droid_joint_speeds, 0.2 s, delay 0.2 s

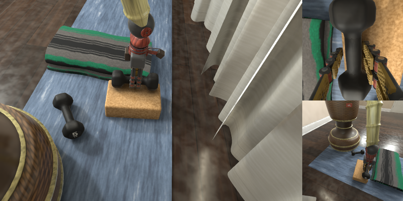R joints 1 102 14 41 -163 -19 24, 654 12 119, 8 9 -99, -65 -75 -12, 42. Torso joints 12. Camera 235 -435 734, 50 40 -77, 74 -67 13

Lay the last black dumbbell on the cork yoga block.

[-0.04, -0.69, 0.39, 0.72, 0.43, 0.43, -0.11, 0.63, -0.004]
